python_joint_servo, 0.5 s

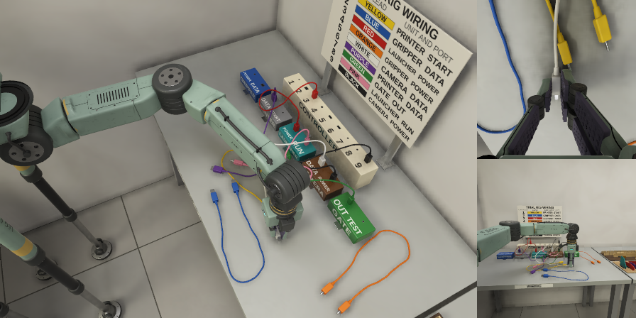R joints -5 95 93 76 -95 -89 25, 744 -327 27, 1 0 -100, 100 -9 1, 11. Torso joints 592. Base. Camera 523 -655 896, 19 54 -82, 94 -33 0
arm.servo_j([-0.094, 1.656, 1.621, 1.321, -1.658, -1.545, 0.439])
arm.gripper.move(0.011)
torso.move(0.592)
base.move(0.000, 0.000, 0.000)

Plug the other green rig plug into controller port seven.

arm.servo_j([-0.016, 1.733, 1.617, 1.330, -1.623, -1.513, 0.419])
arm.gripper.move(0.000)
